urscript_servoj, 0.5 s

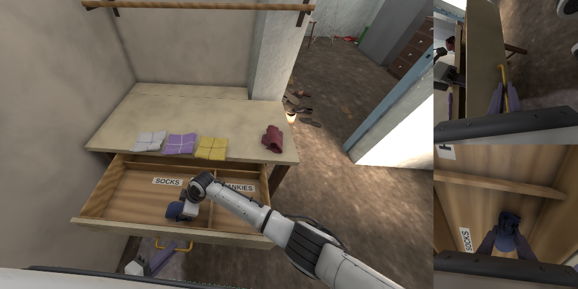R joints 34 -8 -68 59 41 -63 -34, 380 169 664, -1 37 -93, -100 -1 0, 44. L joints -23 52 -59 102 -92 -33 48, 239 177 658, 73 -41 -55, -61 -1 -79, 11. Torso joints 389. Base. Head 6 49. Camera 149 8 1355, 66 7 -75, 10 -100 0
servoj([0.5941, -0.1456, -1.1815, 1.0288, 0.7121, -1.1016, -0.5932]) # right
rq_move(167) # right
servoj([-0.4035, 0.9076, -1.0307, 1.7807, -1.5998, -0.5674, 0.8380]) # left
rq_move(234) # left
set_torso([0.389])
set_base([0.000, 0.000, 0.0000])
set_head([0.0993, 0.8502])

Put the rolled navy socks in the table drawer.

servoj([0.5897, -0.1422, -1.1848, 1.0350, 0.7022, -1.0950, -0.5860]) # right
rq_move(133) # right
servoj([-0.4205, 0.9247, -1.0362, 1.7909, -1.6057, -0.5788, 0.8410]) # left
rq_move(255) # left
set_base([0.000, 0.000, 0.0001])
